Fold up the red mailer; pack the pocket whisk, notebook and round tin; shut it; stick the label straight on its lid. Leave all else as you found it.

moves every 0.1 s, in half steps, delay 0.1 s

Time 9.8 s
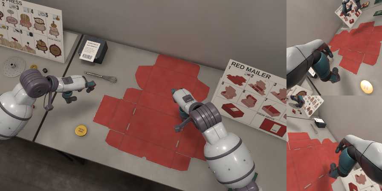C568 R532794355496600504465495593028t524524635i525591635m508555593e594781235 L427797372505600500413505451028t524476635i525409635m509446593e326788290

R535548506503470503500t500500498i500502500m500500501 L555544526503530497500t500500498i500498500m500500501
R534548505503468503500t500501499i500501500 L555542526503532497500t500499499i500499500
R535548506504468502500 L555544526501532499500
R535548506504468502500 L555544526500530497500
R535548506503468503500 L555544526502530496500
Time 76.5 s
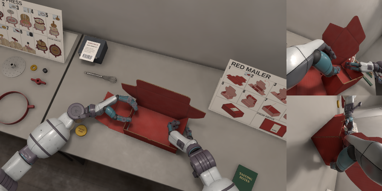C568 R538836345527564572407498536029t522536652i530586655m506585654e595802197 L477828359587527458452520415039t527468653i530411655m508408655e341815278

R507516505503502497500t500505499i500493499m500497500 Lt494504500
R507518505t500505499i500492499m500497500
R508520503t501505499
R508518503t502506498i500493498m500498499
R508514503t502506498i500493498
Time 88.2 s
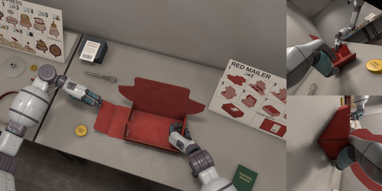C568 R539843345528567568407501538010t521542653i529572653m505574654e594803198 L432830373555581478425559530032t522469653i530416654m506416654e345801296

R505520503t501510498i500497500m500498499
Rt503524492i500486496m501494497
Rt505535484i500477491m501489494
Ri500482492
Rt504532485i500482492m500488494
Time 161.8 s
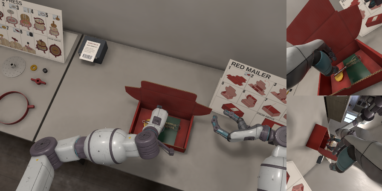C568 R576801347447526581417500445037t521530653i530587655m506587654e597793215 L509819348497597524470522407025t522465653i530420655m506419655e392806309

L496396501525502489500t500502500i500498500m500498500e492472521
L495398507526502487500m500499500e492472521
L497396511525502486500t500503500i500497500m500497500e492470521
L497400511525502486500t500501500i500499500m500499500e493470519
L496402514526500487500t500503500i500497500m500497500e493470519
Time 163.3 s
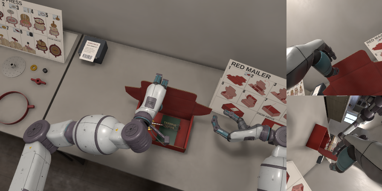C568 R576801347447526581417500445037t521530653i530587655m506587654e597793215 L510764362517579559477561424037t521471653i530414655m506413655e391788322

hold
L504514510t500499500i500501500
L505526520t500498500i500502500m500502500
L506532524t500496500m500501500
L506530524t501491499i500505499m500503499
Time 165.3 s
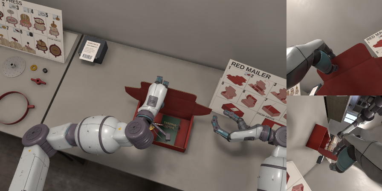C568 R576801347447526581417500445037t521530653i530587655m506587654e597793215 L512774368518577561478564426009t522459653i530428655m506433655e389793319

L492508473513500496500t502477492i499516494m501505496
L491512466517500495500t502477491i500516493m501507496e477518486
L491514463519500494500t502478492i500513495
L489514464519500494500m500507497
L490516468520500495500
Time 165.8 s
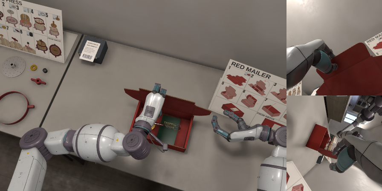C568 R576801347447526581417500445037t521530653i530587655m506587654e596793215 L510776361521568570481573434000t522454652i530434653m506433653e384797315

L493522474524500494500
L495528480529500493500e474524477
L495532486530500492500e474522477
L496534490530500492500
L498538491529500493500
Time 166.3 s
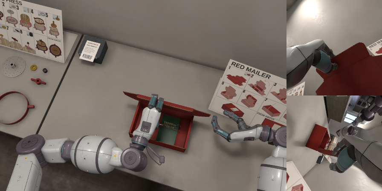C568 R576801347447526581417500445037t521530653i530587655m506587654e597793215 L508778354525550583486587452000t522452652i530433654m506433654e379803310

L497540494526500493500t501483494i499513495m501509496
L497542497524500494500
L499542499524500494500e492514485
L500542500522500494500e495510488
L500540503519500494500e499510490
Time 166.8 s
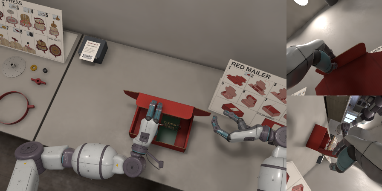C568 R576801347447526581417500445037t521530653i530587655m506587654e597793215 L507785352528526592492596475000t522450652i530433654m506432654e375808304

L501538504517500495500
L500538506516500497500
L501534507514500495500
L502530509514500495500
L501530510513500496500
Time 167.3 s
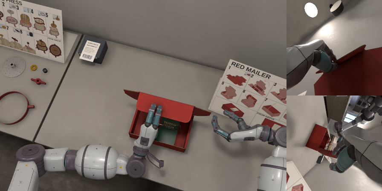C568 R576801347447526581417500445037t521530653i530587655m506587654e597793215 L507791352529508595498600492000t522452652i530433654m506432654e375811302

L502532511513500496500
L501532513511500498500
L502530511509500498500
L501514507497500500500
L500500503487500504500t502482493i499516494m500510496
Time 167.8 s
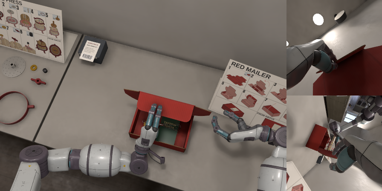C568 R576801347447526581417500445037t521530653i530587655m506587654e596793215 L508795353529492595502600507001t522451652i530431655m506430655e378812302

L499488499481500506500
L497484497480500505500t501487495i500512496m500507497e487492504
L499480499478500506500t501495499i500503499m500502500
L499478499477500507500t501500500i500499500m500499500
L499478499477500507500t500501500i500499500m500498500
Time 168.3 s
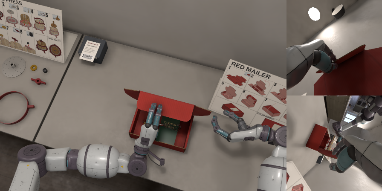C568 R576801347447526581417500445037t521530653i530587655m506587654e597793215 L508791353529505596498600495000t522451652i530431655m506431655e376811302

L499478499478500506500t500499500i500501500m501500500
L500480500480500505500t500499500i500501500
L500482500481500503500t500501500i500500499m500499500
L500484500483500505500t500506500i500495499m500495499e502490511
L501484501484500503500t500502500i500498499m500498499
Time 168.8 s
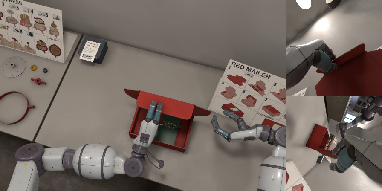C568 R576801347447526581417500445037t521530653i530587655m506587654e596793215 L507787352528525593493597476002t522452652i530429655m507429655e375810303

L501484501484500503500t500504500i500496500m500497500
L500486500486500505500t500506500i500494500m500495500
Lt499511501i500492500m499492500
Lt499510501i500493500m499493500
hold
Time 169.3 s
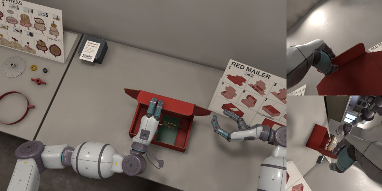C568 R576801347447526581417500445037t521530653i530587655m506587654e597793215 L507783353526537589489593464019t522460653i530421654m506421655e376808305

Lt500503500
hold
L501500499499500501500m500499500
L496494493494500503500t500501500i500499500
L491488484489500502500t500502500m500499500
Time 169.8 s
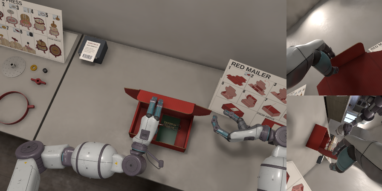C568 R576801347447526581417500445037t521530653i530587655m506587654e597793215 L507784352526538589489593464030t521467653i530417654m506417655e376808305

L486482475484500503500t500503500i500498500m500498500
L482478471478502506500t500502500e495488507
L470482479472508511500t500502500i500498500m500498499e472472514
L458492492465514515500m500498500e448458517
L447504507461520519500e426444516
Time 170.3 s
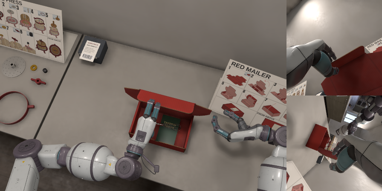C568 R577801347447526581417500445037t521530653i530587655m506587654e597793215 L503780347526553581483585450035t521470653i530414655m505414655e373805307

L445508517459524520500e413430517
L446512521459526520500e407420513
L449514521462528521500e410418508
L449514521468530521500e411416502
L449518524472532520500e415416495
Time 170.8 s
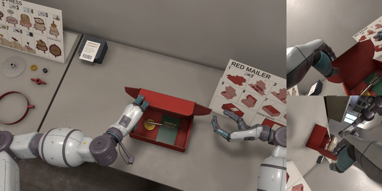C568 R576801347447526581417500445037t521530653i530587655m506587654e597793215 L490783349527582551455558432037t521470653i530413655m505413655e352787311

L449516527478534520500
L450518526482538522500
L450522526487542522500i499501500
L452522527492544521500
L453524529496546522500
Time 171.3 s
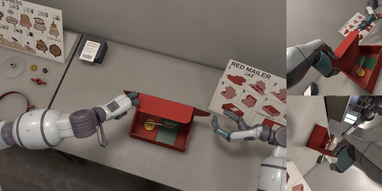C568 R576801347447526581417500445037t521530653i530587655m506587654e596793215 L477789354521594528424534444037t521470653i530412655m505413655e333767309

L456522529500548518500
L459518526503546516500
L463518525508544515500i501500500
L468516524512544513500
L469516525515544511500
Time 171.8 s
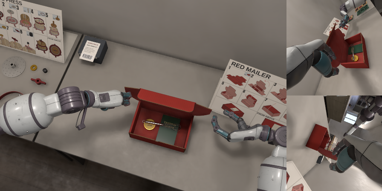C568 R576801347447526581417500445037t521530653i530587655m506587654e597793215 L465794360515596524404519482037t521470653i529413655m505413655e325756306

L472516525518544508500e496492498
L476516524521544505500
L479512524524544503500
L480510523527544500500
L482508525531544496500
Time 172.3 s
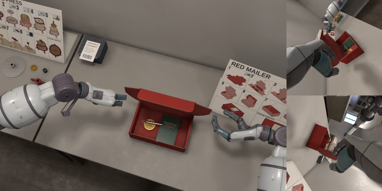C568 R576801347447526581417500445037t521530653i530587655m506587654e597793215 L459798366521592534404513525037t521470653i530413655m505413655e324756306

L486508526534542493500
L487510525533540489500
L490508525533540486500e498522491
L494508524531538483500e500524492
L497508524529534482500
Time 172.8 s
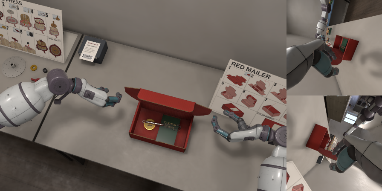C568 R576801347447526581417500445037t521530653i530587655m506587654e597793215 L456799373544576547422507563037t521470653i530413655m505413655e323761303

L499510523528530477500
L500512521525528474500
L505512520526526472500
L507512520526526469500
L509512519523524469500
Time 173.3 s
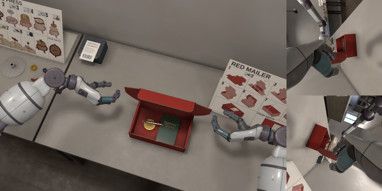C568 R576801347447526581417500445037t521530653i530587655m506587654e596793215 L457801379572551546445503583037t521470653i530413655m505413655e326772301

L509510519520520471500
L506506513515514478500e534548499
L504504507511508488500e526538499
L503502503504504496500
L501502501
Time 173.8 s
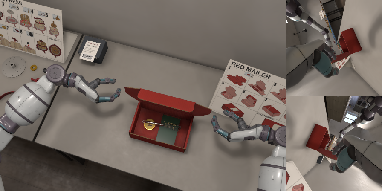C568 R576801347447526581417500445037t521530653i530587655m506587654e597793215 L460802382588527538460500592037t521470653i530413655m505413655e334786300

hold
hold
R480500507t500501500i500499500m500499500 L520500495t501499500i500501500m500502500e514518498
R460500515t500502500i500498500 L542500489t501497499i500503499m500502499e528532499
R451502520 L552502486t500499500i500501500m500502500
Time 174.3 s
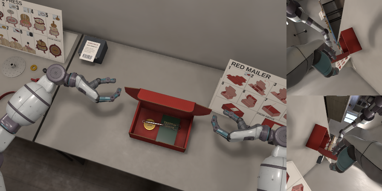C568 R575801348447526581417500445036t521530653i530586655m506587654e596793215 L461802382589526538460500592037t521470653i530414655m505413655e336788300

R455500519t500507499i500496499m500498500 L550500490t500499500i500501500m500501500
R454498517t500502500i500498500m500497500 L549498488t500494499i500504499m500502499
R455500516t500502500i500498500m500499500 L544500490t500499500i500502500m500503500
R471500510t500506499i500495499m500498499 L527500492500498500500t500498500i500503500m500504500
Rt500501500i500498500m500498500 L510500496i500499500m501500500
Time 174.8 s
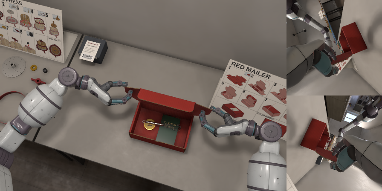C568 R562801353447526581417500445029t521534653i530583654m506584654e593797218 L474802379589526538460500592028t522466652i530418654m506416654e344793302

R499500499t500502500i500497500m500496500 L500500497500498500500t501493499i500504499m500502499
R499500499500502500500t500501501i500498501 Lt500495499i500503499
R499500499i500497500m500496500 L499500499500498500500t500495499
Rt500500501i500496500m500496500 Lt499503501i500498501m500501501
R500500497500502500500t500498500i500495500m500496500 L499500499500498500500t500500502i500501502m500498501
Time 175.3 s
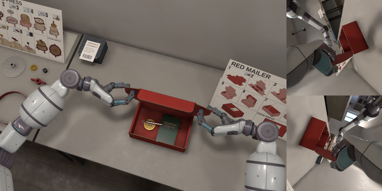C568 R561801353448526581416500446021t522537653i530578655m506580654e592797218 L476802378588526540459500591021t522461652i530421653m506419654e343793301

Rm500496500 L500500497500498500500i500501501
R497500497500502500500i500495500m500496500e506498489 L500500497500496500500t500497500i500504500
R497500497500504500500i500495500m500496500 L500500497t500495500i500506500
R499500496i500495500m500496500 L500500497500498500500t500495500
R497500494500504500500i500495500m499500500 L500500494501496499500t500496500i500505500
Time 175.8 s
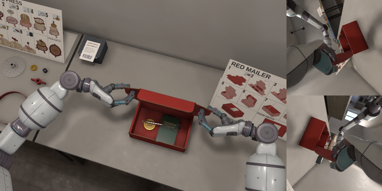C568 R561801353449526582415500448017t521535653i530571655m506574655e593797216 L475802378587526542457500590020t521460653i530423655m506417655e342794300

R494502487500512500500i500495500 L499502484501486499500t500502500i500506500e473496482
R487504477501522501500t501509498i500497498m500498499 L500504470500478500500t500496499i500504499m500502500
R482502468501528501500t501516496i500494497m501495498 L499502463500472500500t501488497i499506498m500504499
R478502466501530501500t502520495i499492496m501493497 L502504460501470499500t502480494i499508496m500506498
R476502473501532501500t501515496m500493497 L506504465501468499500t502482494i500509496
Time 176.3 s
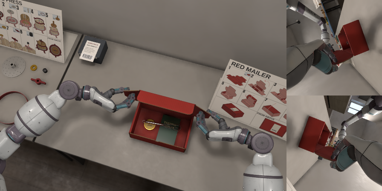C568 R559801349462526589408500460009t522539652i530564653m506573654e595800204 L475802374580526554444500583013t521457653i530429655m506419654e334793295

R473502479500534500500i499492497m500493498e512500427 L510504469500466500500i500511496m500504499
R475502485500530500500i500491496e513494440 L511504474500470500500t501490497i500512496
R479502486501526501500e510492454 L511506479500474500500
R482502489501522501500t501512497i500491497 L511504482500478500500
R483502493500518500500 L509504484500482500500t502488496
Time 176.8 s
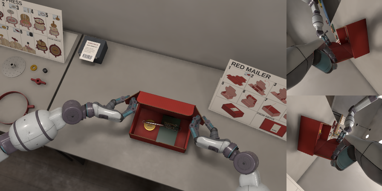C568 R554802344488526596401500487001t522543652i529563653m506568653e598800187 L477803367562526574423500564003t521451651i530431654m506424653e324784292

R485502495500514500500 L509504486500486500500e500498503
R486502496500512500500t501513496i500490496m500496499 L512502486500490500500i499511496m500501500e510530491
R485502498500512500500 L515502487500490500500e519554480
R485502498500514500500 L515502489500486500500e529576469
R479504497500518500500 L518504487500480500500
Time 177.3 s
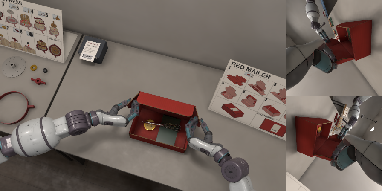C568 R550802342501526597400500501000t522544652i530562653m506566653e600797182 L479803363552525582416500554001t521450651i529431654m506425653e325785291

R475506496499522499500e523466498 L521504484501476501500
R472506496499520499500e510486502 L521504487501476501500
R473502500501518499500e487522504 L520504493500478500500i500511496
R473502503503516500500e463556504 L520504493500480500500
R479502503501516501500e448574501 L519504494501482501500t501490497
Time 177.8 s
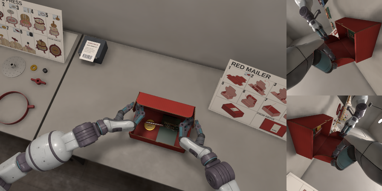C568 R545802341518525595402501519000t522544652i530562653m506565653e602794182 L483803360536525590407500538000t522449651i529431654m506426653e339812279

R481504503500516500500e438580502 L519504491501484501500
R486504502500516500500e442570501 L516506491500486500500
Re463544501 L509504495500490500500
hold
Li500513496m500501500
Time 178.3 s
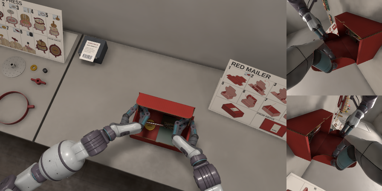C568 R541803342530524592405499531000t522544652i530563654m506564652e590810182 L486803358525524594403501525001t522449651i530431654m506426653e352825271

L501504501
R499504499 L500506497
R498510491503500497500t500513496i499489495 L498512491503500500500
R495516483506500497500 L495518486506500500500
R495518480506502497500 L493522480506500500500
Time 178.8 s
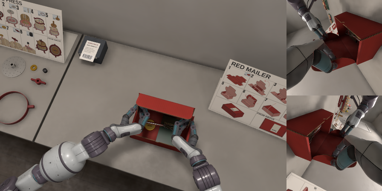C568 R541803341530523593405500531000t522544652i530563654m506564652e589811181 L486804357524523594403501525000t522450652i530432655m506427653e352826270

R495520480506502497500 L493524480506500500500
R495522480506500497500 L494528481506500500500
R495524480506500497500 L494528481507500499500
R495526480506500497500 L494530481507500499500
R497526481506500497500 L495530483506500500500
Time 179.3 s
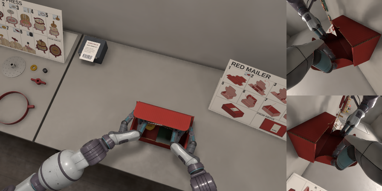C568 R540808336531517594405500531000t521545652i530563654m506564652e586814173 L484808352525516596403501525000t521450652i530432655m506427653e349830260

R498526483506500497500 L495530486506500500500
R497526484506500497500 L495532486506500500500
R495528486506500497500 L495532486506500500500
R496526487506500497500i499488495m500500501 L496532487506500500500
R498526489506500497500 L495532488506500500500
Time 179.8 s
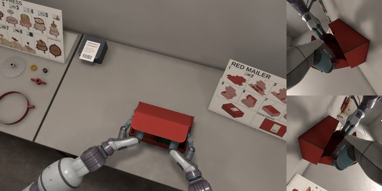C568 R539815331531510595405500531000t521545652i530563654m506564652e583816166 L483815348525510596403500525001t521450652i530432655m506427653e348832251

R499526490504500499500 L496532490
R498528491504500499500 L498534491503500500500
R499524493t501508498i500491497 L496530493503500500500t503491497i499511495
R499516496t500502500i500498500 L496522496t503493498i499510495m500499500
R501504499t500499500i500501500m500501500 Lt502495499i500506497
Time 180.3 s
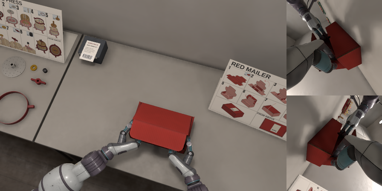C568 R538821328531506595405500531000t521545652i529563654m506565654e581817162 L482822345525505597403501525001t521450652i530432655m506427653e347834243

Lt500498500i500501500m500499500
Rt500500499i500501499m500502500 Lt500499500i500499501
Ri500502500m500502500 Lt500500499i500499501
Rt500500499m500502500 L498504504t501499499
Rt501498500i500503500m500503500 Lt501499499i500499500
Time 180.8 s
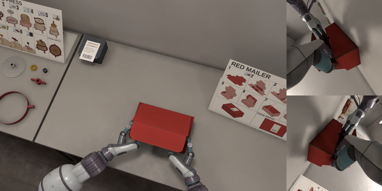C568 R538822328531506595405500531003t521542652i529564654m506566653e582817161 L481823345525505597403500525004t519453653i530431655m506426653e347835242

R501500499 Lt501501500i500497500m500498500
Ri500502500 L497500500
Lm500499500
Ri500504500m500503500 L500500500t501502500i500498500m500501501
Rt500497501i501509501m500507501 Lt501505500i500495499m500499501
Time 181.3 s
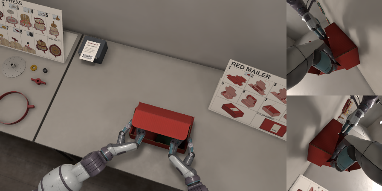C568 R539822328531506595405500531008t521540652i529568654m506569653e582816161 L481823345525506597403500525008t520454652i530428655m506424653e347834243

Rt500496501i501510501m500508501 L499500501t501507501i500494500m500496501
R501502499i501506501 Lt500504501i500497500m500498501
R503500497t500496501i500505500m500505500 L497500500t500506501i500496500m500495501
R502500496 L496500496t500504500m500497500
R498500489 L496500487t500504500i500497500
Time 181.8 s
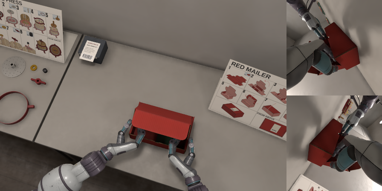C568 R539822328531506595405500531022t521536653i530578655m506578654e582816161 L481823346525506597403500525019t521461653i530422655m506421654e346834243

R494500476t500501500 L493500474
R488498457501502499500 L488500457m500501500
R485498444 L485498444
R482498438 L482498438
R485496441 L485498441
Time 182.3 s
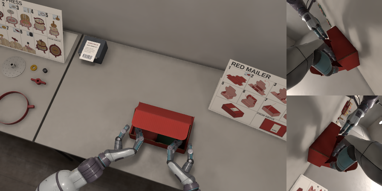C568 R537822319531506595405500531025t521535653i529580655m506580654e579816152 L478823337525506597403500525025t521464653i530420655m506419654e343834235

R486498448 L486498448e495504435
R489500458 L488498457e499504442
R493500471 L492500470e498500462
R494500484 L497500484e500500479
R497500494 L499502496e502500490
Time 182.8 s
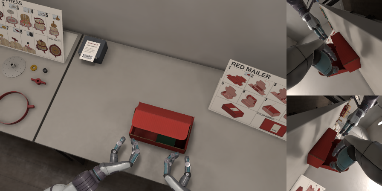C568 R533821307531505595405500531025t521535653i529580655m506580654e576814140 L474822324525506597403500525024t521465653i530420655m506420654e340834221

Le502500496
L500500500
hold
hold
R510496493496498501500m500501500 L500496500496502501500t500499500
R525490486490498504500t500499500i500502500m500502500 L500490497490506501500t501497499i500502499
